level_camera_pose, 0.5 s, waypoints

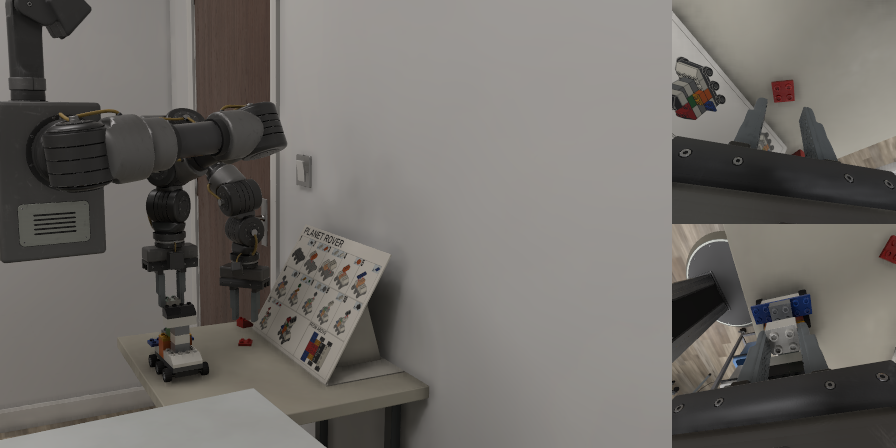R -354 425 1525, 1 100 -1, 85 0 53, 31. L -211 499 1664, 0 100 0, -95 0 31, 39. Base. Camera 571, 0 16 99, 100 -1 0
R411606631501600499585500553031 L447625666500600500405500531039 B500500500

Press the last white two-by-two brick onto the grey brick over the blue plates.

R410612631500600499586500551020
